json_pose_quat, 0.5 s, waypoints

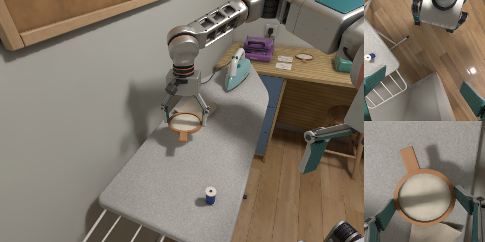R 447 -578 957, 1 1 -100, 85 -53 0, 118. L 414 -65 1155, 0 0 -100, 0 100 0, 144. Camera 660 4 1422, -26 -76 -60, -94 35 -4
{"right": {"position": [0.447, -0.578, 0.957], "rotation": [0.002, -0.876, -0.483, -0.005], "gripper": 0.118}, "left": {"position": [0.414, -0.065, 1.155], "rotation": [0.000, 0.001, -1.000, 0.001], "gripper": 0.144}}

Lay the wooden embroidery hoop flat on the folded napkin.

{"right": {"position": [0.353, -0.733, 0.952], "rotation": [0.000, -0.926, -0.377, 0.004], "gripper": 0.105}}
